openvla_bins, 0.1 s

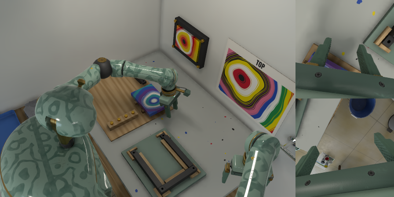R 313 275 923, -1 68 73, 98 14 -12, 110. L 117 61 1350, 16 74 66, -56 61 -56, 52. Base. Camera 1118, 0 -68 -74

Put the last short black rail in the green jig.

131 129 127 128 128 128 255 127 112 142 126 142 144 121 128 128 128
